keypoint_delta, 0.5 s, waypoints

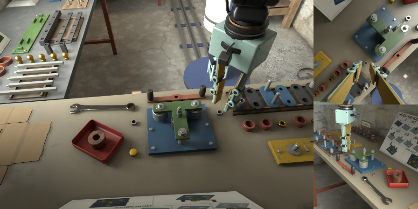R 184 493 435, 0 100 0, -66 0 75, 32. Camera 562, -4 76 65, 100 5 0

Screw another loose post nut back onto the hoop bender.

R500542500503501496497501503
